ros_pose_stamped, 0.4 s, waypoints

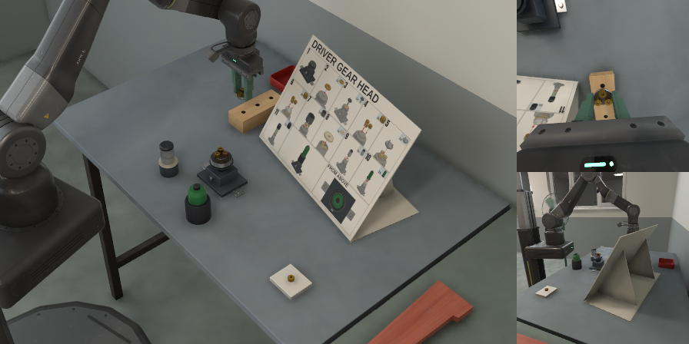R 652 -162 886, 1 -1 -100, 26 96 0, 32. Base. Camera -607 -1080 2022, 61 42 -67, 57 -82 0
pose: {position: {x: 0.6516, y: -0.1622, z: 0.8858}, orientation: {x: 0.133, y: 0.991, z: -0.002, w: 0.004}}
gripper: {position: 0.0322}
base: {forward: 0.0000, left: 0.0000, turn_left: 0.000}

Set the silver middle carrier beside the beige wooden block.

pose: {position: {x: 0.6503, y: -0.1632, z: 0.8523}, orientation: {x: 0.133, y: 0.991, z: -0.002, w: 0.003}}
gripper: {position: 0.0218}
base: {forward: 0.0001, left: 0.0000, turn_left: 0.000}
